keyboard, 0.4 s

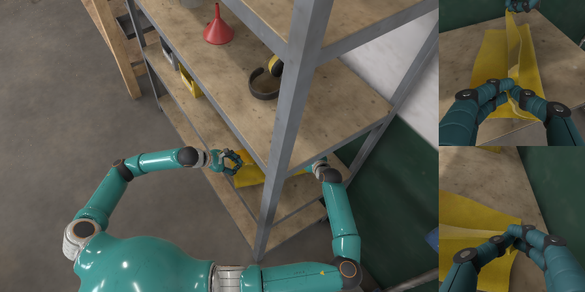R 286 1123 684, -18 55 81, 85 -33 41, 0, tips 0 -5 143, 12 2 144, -12 8 146. L 25 1122 629, 75 63 21, 17 13 -98, 0, tips 0 5 143, 12 -5 144, -12 -10 147. Camera 1737, -4 84 54, 100 4 0

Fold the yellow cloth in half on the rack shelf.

R> a6 f25 w26 k3 j1 L> a7 f26 w29 k3 q2 j1
